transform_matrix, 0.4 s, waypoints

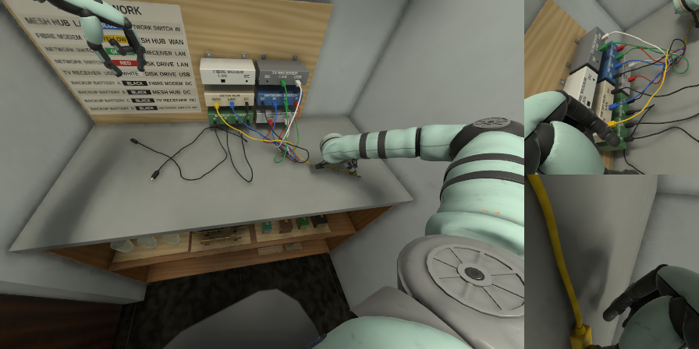R 410 -577 21, -55 -49 -68, 67 -74 -1, 16, tips 12 19 104, 13 59 106, 5 37 62. L 611 35 342, 0 0 -100, -37 93 0, 16, tips 13 -19 104, 13 -59 105, 5 -36 62. Base. Head -25 40. Camera 175 -37 495, 54 -32 -78, -41 -91 8
right matrix: 0.497 0.675 -0.545 0.410 0.461 -0.738 -0.493 -0.577 -0.735 -0.006 -0.678 0.021; gripper: 0.016; thumb: 0.012 0.019 0.104; index: 0.013 0.059 0.106; middle: 0.005 0.037 0.062
left matrix: -0.928 -0.373 0.003 0.611 -0.373 0.928 0.005 0.035 -0.005 0.003 -1.000 0.342; gripper: 0.016; thumb: 0.013 -0.019 0.104; index: 0.013 -0.059 0.105; middle: 0.005 -0.036 0.062
base: 0.000 0.000 0.000
head: -0.429 0.707

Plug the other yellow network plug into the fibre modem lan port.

right matrix: 0.493 0.693 -0.526 0.407 0.471 -0.721 -0.508 -0.568 -0.732 0.003 -0.682 0.021; gripper: 0.017; index: 0.013 0.060 0.105
left thumb: 0.012 -0.019 0.104; index: 0.012 -0.059 0.105
head: -0.427 0.707
